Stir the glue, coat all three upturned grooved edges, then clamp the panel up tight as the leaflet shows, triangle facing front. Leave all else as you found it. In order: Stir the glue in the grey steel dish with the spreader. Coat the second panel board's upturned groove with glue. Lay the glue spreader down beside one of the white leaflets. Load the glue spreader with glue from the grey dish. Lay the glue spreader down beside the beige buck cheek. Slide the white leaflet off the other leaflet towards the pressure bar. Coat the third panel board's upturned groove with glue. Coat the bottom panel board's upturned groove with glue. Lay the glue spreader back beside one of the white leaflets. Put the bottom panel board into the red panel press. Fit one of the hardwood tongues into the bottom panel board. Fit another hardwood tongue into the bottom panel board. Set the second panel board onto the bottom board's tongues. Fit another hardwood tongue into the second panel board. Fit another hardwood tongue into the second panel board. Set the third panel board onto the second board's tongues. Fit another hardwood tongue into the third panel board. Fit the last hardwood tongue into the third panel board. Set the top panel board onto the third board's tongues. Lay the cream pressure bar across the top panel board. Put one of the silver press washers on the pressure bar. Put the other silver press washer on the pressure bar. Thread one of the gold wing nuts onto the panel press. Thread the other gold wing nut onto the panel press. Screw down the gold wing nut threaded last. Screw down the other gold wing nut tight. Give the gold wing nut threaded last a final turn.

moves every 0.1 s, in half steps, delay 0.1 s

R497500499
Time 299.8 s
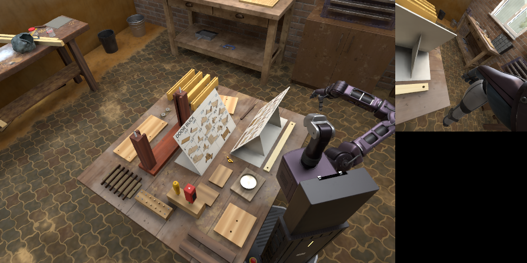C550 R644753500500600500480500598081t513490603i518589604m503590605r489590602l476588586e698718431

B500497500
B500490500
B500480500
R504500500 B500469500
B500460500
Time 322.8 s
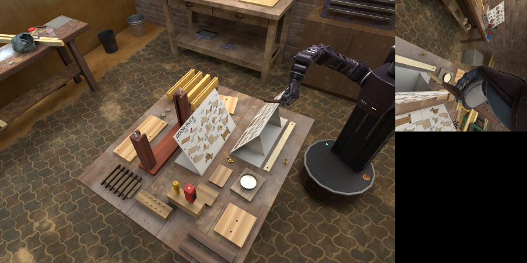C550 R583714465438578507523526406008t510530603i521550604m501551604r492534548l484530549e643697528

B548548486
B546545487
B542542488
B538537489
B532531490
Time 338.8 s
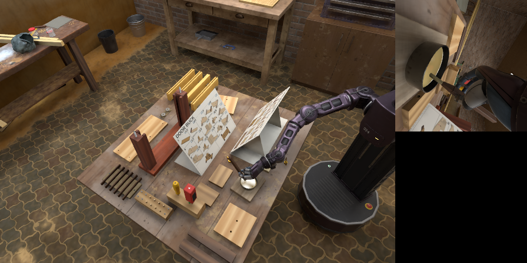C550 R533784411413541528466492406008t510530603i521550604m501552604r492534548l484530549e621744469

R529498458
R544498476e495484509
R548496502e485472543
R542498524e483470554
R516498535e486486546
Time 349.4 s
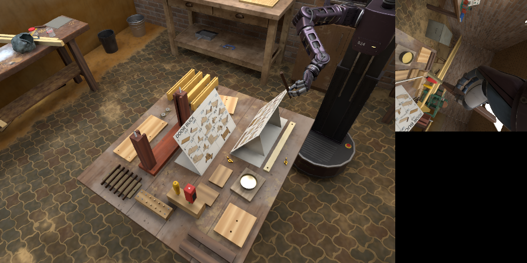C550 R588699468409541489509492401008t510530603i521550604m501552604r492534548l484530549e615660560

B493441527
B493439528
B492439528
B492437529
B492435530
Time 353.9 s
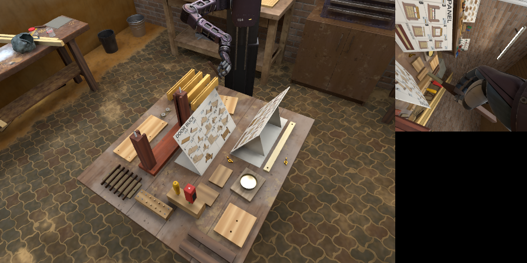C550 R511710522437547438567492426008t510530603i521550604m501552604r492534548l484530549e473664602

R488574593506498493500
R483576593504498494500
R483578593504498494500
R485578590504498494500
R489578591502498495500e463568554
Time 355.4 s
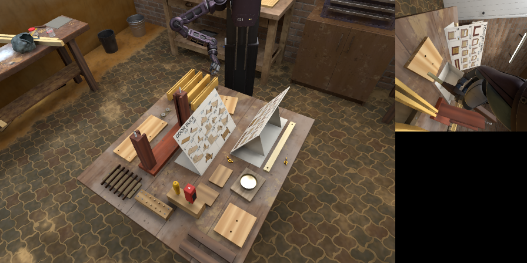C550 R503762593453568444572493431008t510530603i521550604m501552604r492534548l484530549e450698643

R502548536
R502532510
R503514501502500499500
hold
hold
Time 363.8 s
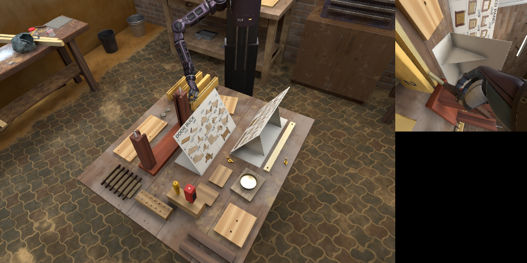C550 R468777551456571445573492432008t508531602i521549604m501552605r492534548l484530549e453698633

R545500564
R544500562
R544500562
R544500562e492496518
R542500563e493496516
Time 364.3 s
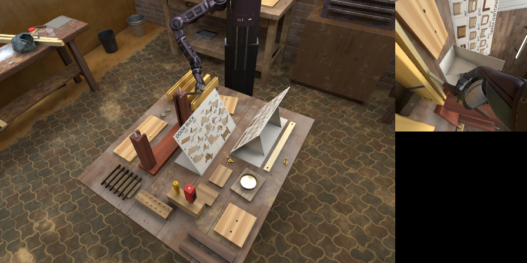C550 R479777566456571445573492432008t508531602i521549604m501552605r492534548l484530549e450697639

R544500562
R544500562
R544500560
R544500562
R544500562
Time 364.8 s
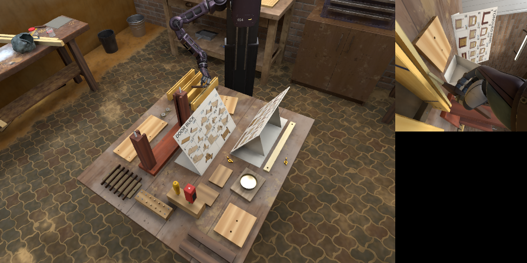C550 R489777581456571445573492432008t508531602i521549604m501552605r492534548l484530549e450698643

R542500561
R544502560
R544500562
R544500562e507520501
R544500560
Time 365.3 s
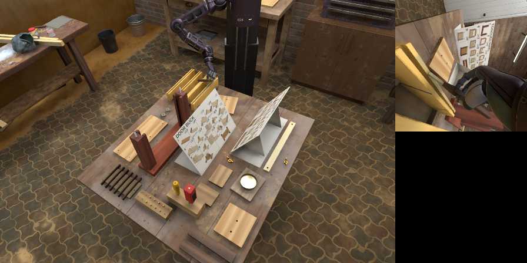C550 R498777595456571445573492432008t508531602i521549604m501552605r492534548l484530549e450701645

R536500546
R519502527
hold
hold
R502500499
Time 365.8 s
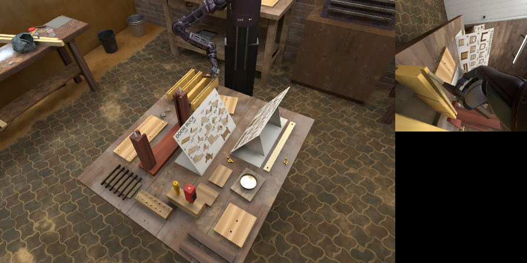C550 R503777603456571445573492432008t508531602i521549604m501552605r492534548l484530549e452705645

hold
R497500497500498500500
R489500494500494500500
R482500492500492500500
R482500492500492500500
R489504489
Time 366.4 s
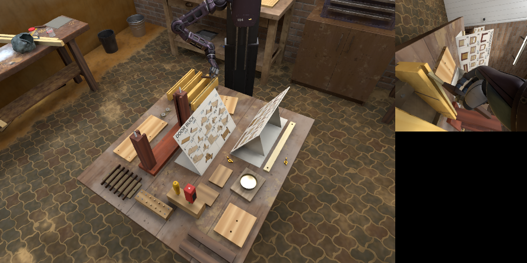C550 R501777602459572444575492435008t508531603i521549604m501552605r492534548l484530549e450702647

R494508485
R500512483
R496510480
R485506467
R471502454
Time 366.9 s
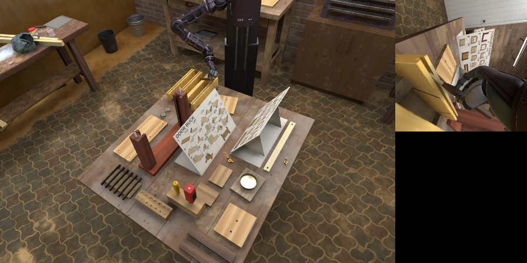C550 R499779598460572443576492436008t508531603i521549604m501552605r492534548l484530549e450702646

R462500442
R459500437
R457498431e500484483
R455498430e501486480
R450500423e503490480
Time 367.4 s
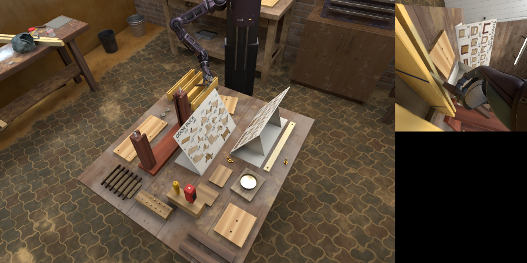C550 R490780584460572443576492436008t508531603i521549604m501552605r492534548l484530549e450699644

R446500418e504494479
R442498414e507500475
R440498410e510502470
R444498415e513508469
R449498421e515512472
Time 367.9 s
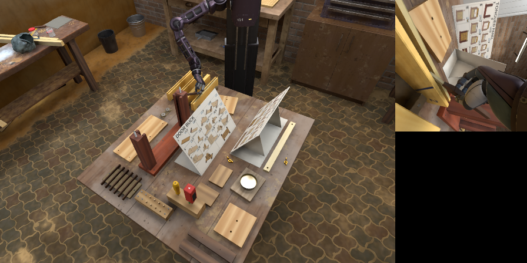C550 R476780563460572443576492436008t508531603i521549604m501552605r492534548l484530549e451698638

R458500437e514514477
R467500451498500501500
R472496457
R475498458
R481498469
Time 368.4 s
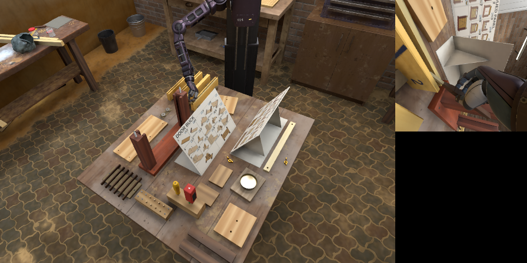C550 R464779546460572443576492436008t508531603i521549604m501552605r492534548l484530549e455702631

R489498483
R507498506
R522498528
R532500543
R532498547
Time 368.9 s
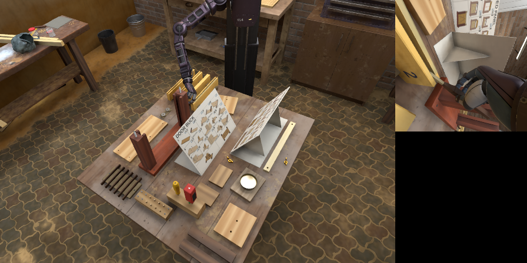C550 R464780545460572443576491436008t508531602i521549604m501552605r492534548l484530549e455703632

R534500547
R535500549
R539500553
R540498557
R543500558
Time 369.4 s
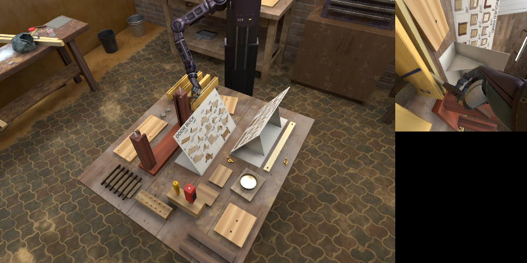C550 R473779559460571443576492436008t508531602i521549604m501552605r492534548l484530549e451699638

R544500560e491490516
R544500560
R544500560
R543500558
R542500561
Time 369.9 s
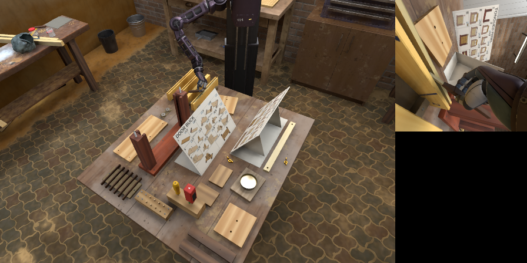C550 R483779574460571443576492436008t508531602i521549604m501552605r492534548l484530549e450698642

R543500558
R543500558
R543500558
R543500558
R543500558
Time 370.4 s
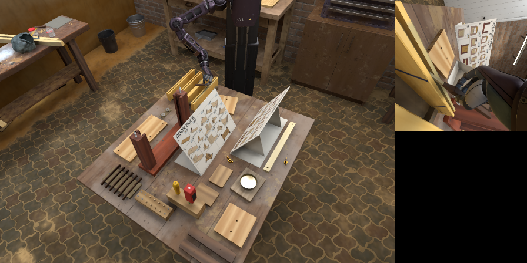C550 R492779587460571443576492436008t508531602i521549604m501552605r492534548l484530549e450700645

R542500556
R539500555e507518501
R538500552
R526502533
R512502514
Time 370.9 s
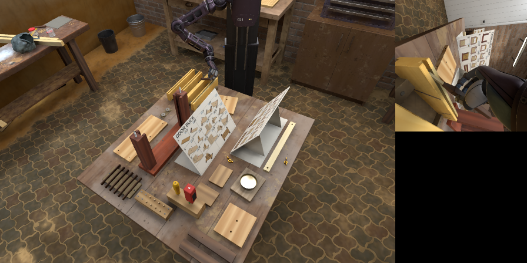C550 R502779602460571443576491436008t508531602i521549604m501552605r492534548l484530549e451705647

hold
hold
hold
R487500477
R471500455
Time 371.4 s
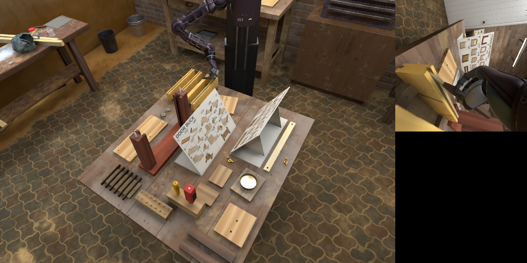C550 R502779603460571443576491436008t508531602i521549604m501552605r492534548l484530549e451705647

R462500442
R463498440
R460498438
R459498437
R457500435
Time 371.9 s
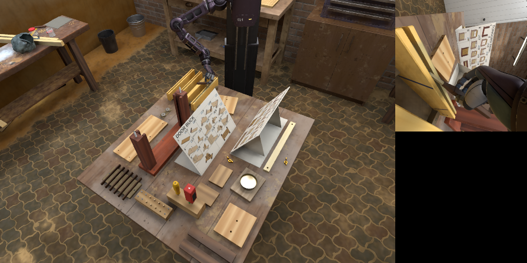C550 R493779588460571443576492436008t508531602i521549604m501552605r492534548l484530549e450700646

R455500430e501488480
R450500423e503488475
R448498418
R443498411
R441498412
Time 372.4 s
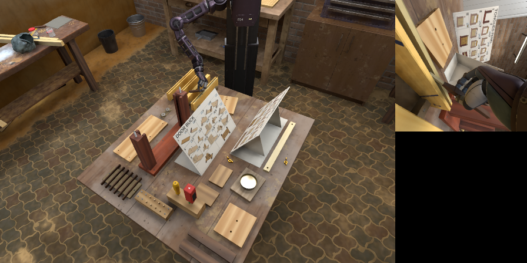C550 R480780570460572443576492436008t508531602i521549604m501552605r492534548l484530549e450698641

R443498417
R451498425
R460500438
R469500450
R472498457e513514480
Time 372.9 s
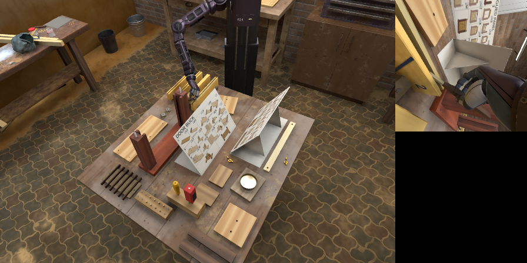C550 R467780551460572443576492436008t508531602i521549604m501552605r492534548l484530549e453701635

R475496460
R480498467
R489500483
R506500509
R523496530
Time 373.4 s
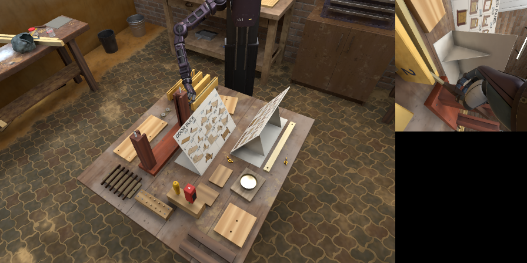C550 R462780543460572443576491436008t508531602i521549604m501552605r492534548l484530549e456704631

R532498543
R531498546
R534500547
R535500549
R539500553
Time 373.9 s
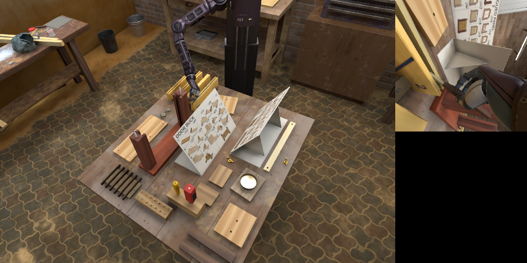C550 R469779553460571443576491436008t508531602i521549604m501552605r492534548l484530549e453701635

R540500557
R543500558
R543500558
R544500560
R544500560
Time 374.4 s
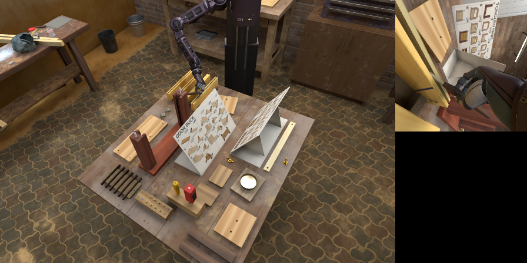C550 R479779567459571443576492436008t508531602i521549604m501552605r492534548l484530549e451699641

R543500558e496498512
R543500558
R543498558
R544500560
R543500558
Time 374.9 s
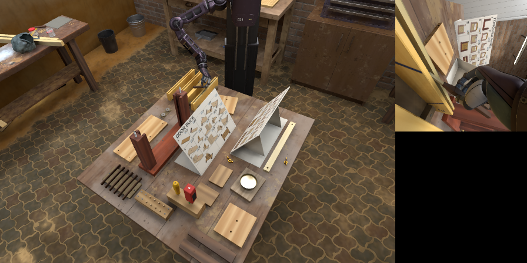C550 R489779582460571443576492436008t508531602i521549604m501552605r492534548l484530549e450699644

R542500556
R542500556
R542500556
R540500557
R538500552e506518500
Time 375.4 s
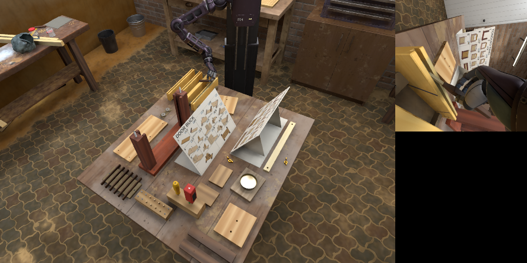C550 R499779597460571443576491436008t508531602i521549604m501552605r492534548l484530549e450702648

R524502533
hold
R503500501
hold
hold
R502480499
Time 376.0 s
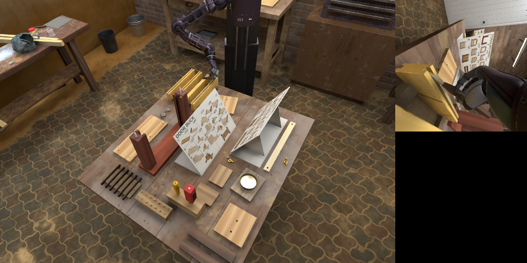C550 R502779603460571443576491436008t508531602i521549604m501552605r492534548l484530549e451705648

R502460499
R502448495
R506446487496502500500
R516446464486506497500
R527446438476508494500
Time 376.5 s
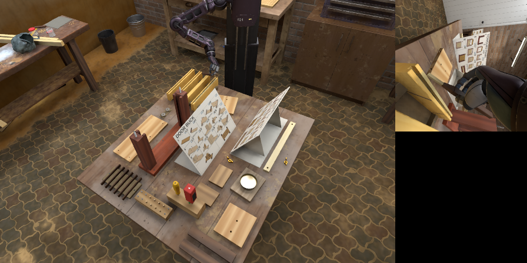C550 R503770602460571442576491436008t508531602i521549604m501552605r492534548l484530549e449700650

R533446420471508492500
R534448418470510490500
R533448420468510491500
R531450427471508492500e522530470
R520468453481506497500e514522486
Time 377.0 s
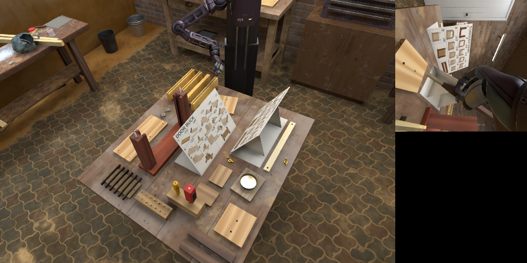C550 R510757583459559431569471434008t508531602i521549604m501552605r492534548l484530549e453705642

R508486482
hold
hold
hold
hold
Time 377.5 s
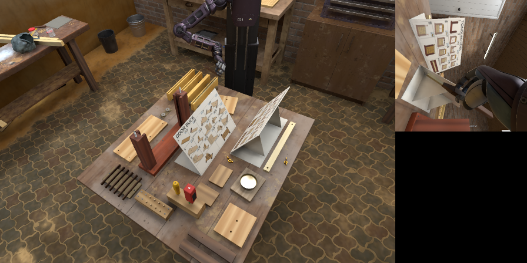C550 R512752577458554427567464435008t508531602i521549604m501552605r492534548l484530549e455708640

hold
R503502501
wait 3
B500501500
B501504499
B501509497
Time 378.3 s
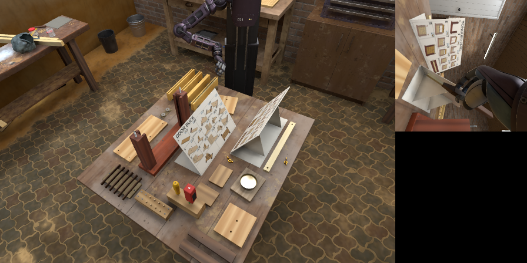C550 R512753577458554427567464435008t508531602i521549604m501552605r492534548l484530549e455708640

B502514495
B502518493
B503522492
B503527490
B504532489
